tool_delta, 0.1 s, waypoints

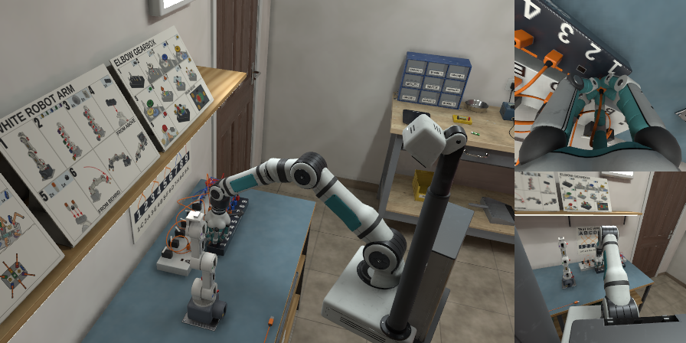R -115 1226 1422, -9 100 3, -55 -3 -83, 8, tips 0 -11 145, 11 -4 146, 7 12 145, -7 9 144, -11 -2 145. Base. Camera 1289, 3 53 85, 100 -5 0

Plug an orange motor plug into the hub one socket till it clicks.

R504500509500501500513t500524482i463512467m480470471r520474472l534510470 B500501500
